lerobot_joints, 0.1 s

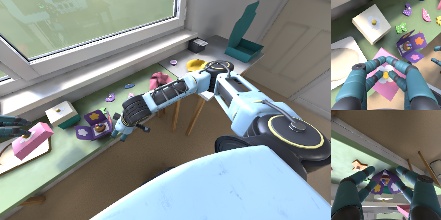R joints 76 32 -91 126 52 -69 -40, 394 37 76, 35 39 -85, -75 66 0, 44, tips 19 -30 131, 19 30 131, -19 30 131, -19 -30 131. L joints 55 67 -38 97 -85 92 -88, 501 325 174, 17 -37 -91, -41 -87 27, 0, tips 19 7 130, 19 -7 130, -19 -13 131, -19 14 131. Torso joints 602. Base. Camera 116 -33 531, 50 -27 -82, -48 -88 0
{"right_j1.pos": 76.2, "right_j2.pos": 31.8, "right_j3.pos": -91.1, "right_j4.pos": 126.0, "right_j5.pos": 51.6, "right_j6.pos": -68.6, "right_j7.pos": -39.8, "right_grip.pos": 39, "right_thumb_x.pos": 18.7, "right_thumb_y.pos": -30.2, "right_thumb_z.pos": 130.8, "right_index_x.pos": 18.6, "right_index_y.pos": 30.0, "right_index_z.pos": 130.8, "right_middle_x.pos": -18.6, "right_middle_y.pos": 30.1, "right_middle_z.pos": 130.7, "right_ring_x.pos": -18.6, "right_ring_y.pos": -30.1, "right_ring_z.pos": 130.9, "left_j1.pos": 54.7, "left_j2.pos": 67.3, "left_j3.pos": -37.8, "left_j4.pos": 96.6, "left_j5.pos": -85.2, "left_j6.pos": 92.0, "left_j7.pos": -88.2, "left_grip.pos": 0, "left_thumb_x.pos": 18.6, "left_thumb_y.pos": 6.6, "left_thumb_z.pos": 130.4, "left_index_x.pos": 18.6, "left_index_y.pos": -6.8, "left_index_z.pos": 130.1, "left_middle_x.pos": -18.6, "left_middle_y.pos": -13.3, "left_middle_z.pos": 130.7, "left_ring_x.pos": -18.6, "left_ring_y.pos": 13.7, "left_ring_z.pos": 130.9, "t1.pos": 602.0, "forward.pos": 0.0, "left.pos": 0.0, "turn_left.pos": 0.0}

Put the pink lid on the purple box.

{"right_j1.pos": 76.2, "right_j2.pos": 31.8, "right_j3.pos": -91.1, "right_j4.pos": 126.0, "right_j5.pos": 51.6, "right_j6.pos": -68.5, "right_j7.pos": -39.8, "right_grip.pos": 40, "right_thumb_x.pos": 18.8, "right_thumb_y.pos": -30.2, "right_thumb_z.pos": 130.8, "right_index_x.pos": 18.6, "right_index_y.pos": 30.2, "right_index_z.pos": 130.2, "right_middle_x.pos": -18.6, "right_middle_y.pos": 30.2, "right_middle_z.pos": 130.6, "right_ring_x.pos": -18.6, "right_ring_y.pos": -31.0, "right_ring_z.pos": 131.1, "left_j1.pos": 55.4, "left_j2.pos": 57.8, "left_j3.pos": -39.1, "left_j4.pos": 97.0, "left_j5.pos": -85.3, "left_j6.pos": 88.5, "left_j7.pos": -95.1, "left_grip.pos": 0, "left_thumb_x.pos": 18.6, "left_thumb_y.pos": 5.0, "left_thumb_z.pos": 129.8, "left_index_x.pos": 18.6, "left_index_y.pos": -3.7, "left_index_z.pos": 129.0, "left_middle_x.pos": -18.6, "left_middle_y.pos": -8.9, "left_middle_z.pos": 129.3, "left_ring_x.pos": -18.6, "left_ring_y.pos": 9.3, "left_ring_z.pos": 129.5, "t1.pos": 602.1, "forward.pos": -0.1, "left.pos": 0.2, "turn_left.pos": 0.0}
